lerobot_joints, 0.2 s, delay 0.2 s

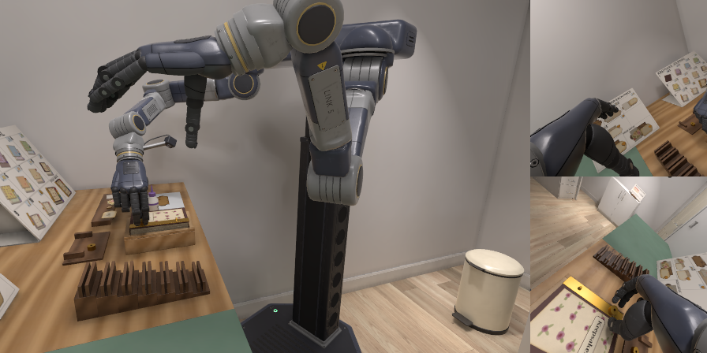R joints 47 81 -106 87 104 -40 -36, 504 -119 85, 0 0 -100, 40 92 1, 25, tips 15 27 125, 24 66 126, 6 66 126, -10 40 66, -22 39 59. L joints 19 55 -2 83 57 -93 -22, 599 176 339, 20 -45 -87, -73 52 -44, 96, tips 15 12 123, 21 -106 124, 4 -106 125, -13 -107 122, -28 -104 102. Torso joints 595. Base. Camera 781 568 371, -69 -67 -25, -70 71 2
{"right_j1.pos": 46.6, "right_j2.pos": 81.5, "right_j3.pos": -106.5, "right_j4.pos": 87.0, "right_j5.pos": 103.8, "right_j6.pos": -40.3, "right_j7.pos": -36.4, "right_grip.pos": 26, "right_thumb_x.pos": 15.0, "right_thumb_y.pos": 26.7, "right_thumb_z.pos": 124.5, "right_index_x.pos": 23.8, "right_index_y.pos": 66.0, "right_index_z.pos": 125.5, "right_middle_x.pos": 6.0, "right_middle_y.pos": 66.4, "right_middle_z.pos": 125.9, "right_ring_x.pos": -9.8, "right_ring_y.pos": 40.2, "right_ring_z.pos": 65.6, "right_little_x.pos": -21.7, "right_little_y.pos": 39.0, "right_little_z.pos": 59.4, "left_j1.pos": 19.5, "left_j2.pos": 55.4, "left_j3.pos": -2.2, "left_j4.pos": 82.9, "left_j5.pos": 57.4, "left_j6.pos": -93.2, "left_j7.pos": -22.5, "left_grip.pos": 100, "left_thumb_x.pos": 15.0, "left_thumb_y.pos": 12.0, "left_thumb_z.pos": 123.1, "left_index_x.pos": 21.1, "left_index_y.pos": -105.6, "left_index_z.pos": 124.2, "left_middle_x.pos": 4.0, "left_middle_y.pos": -106.2, "left_middle_z.pos": 125.3, "left_ring_x.pos": -12.6, "left_ring_y.pos": -106.9, "left_ring_z.pos": 121.5, "left_little_x.pos": -28.1, "left_little_y.pos": -104.4, "left_little_z.pos": 102.2, "t1.pos": 595.4, "forward.pos": 0.0, "left.pos": 0.0, "turn_left.pos": 0.0}

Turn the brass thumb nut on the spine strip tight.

{"right_j1.pos": 33.9, "right_j2.pos": 74.2, "right_j3.pos": -92.1, "right_j4.pos": 63.3, "right_j5.pos": 114.0, "right_j6.pos": -76.7, "right_j7.pos": -87.4, "right_grip.pos": 26, "right_thumb_x.pos": 15.1, "right_thumb_y.pos": 26.8, "right_thumb_z.pos": 124.5, "right_index_x.pos": 23.8, "right_index_y.pos": 66.1, "right_index_z.pos": 125.5, "right_middle_x.pos": 6.0, "right_middle_y.pos": 66.5, "right_middle_z.pos": 125.8, "right_ring_x.pos": -9.8, "right_ring_y.pos": 40.4, "right_ring_z.pos": 65.3, "right_little_x.pos": -21.5, "right_little_y.pos": 39.0, "right_little_z.pos": 59.4, "left_j1.pos": 19.5, "left_j2.pos": 55.5, "left_j3.pos": -2.2, "left_j4.pos": 82.8, "left_j5.pos": 57.4, "left_j6.pos": -93.3, "left_j7.pos": -22.5, "left_grip.pos": 100, "left_thumb_x.pos": 15.0, "left_thumb_y.pos": 12.0, "left_thumb_z.pos": 123.1, "left_index_x.pos": 21.1, "left_index_y.pos": -105.6, "left_index_z.pos": 124.2, "left_middle_x.pos": 4.0, "left_middle_y.pos": -106.2, "left_middle_z.pos": 125.3, "left_ring_x.pos": -12.6, "left_ring_y.pos": -106.9, "left_ring_z.pos": 121.5, "left_little_x.pos": -28.1, "left_little_y.pos": -104.4, "left_little_z.pos": 102.2, "t1.pos": 594.5, "forward.pos": -0.1, "left.pos": 0.1, "turn_left.pos": 0.0}
